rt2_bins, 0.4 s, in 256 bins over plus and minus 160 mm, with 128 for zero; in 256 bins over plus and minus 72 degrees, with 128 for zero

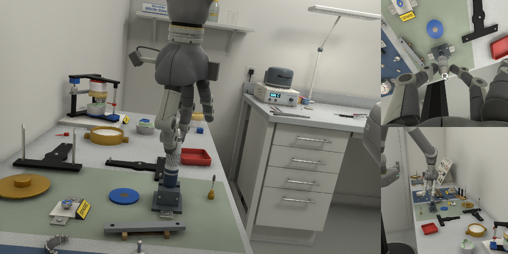R 480 -35 1004, 0 -9 -100, 0 -100 9, 26, tips 0 -27 176, 30 125 157, 0 22 178, -30 124 157. Camera 293 502 1181, 28 -92 -26, -94 -32 13

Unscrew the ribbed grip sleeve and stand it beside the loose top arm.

0 128 128 128 128 128 128 255 128 140 123 128 125 131 128 109 119 128 124 131
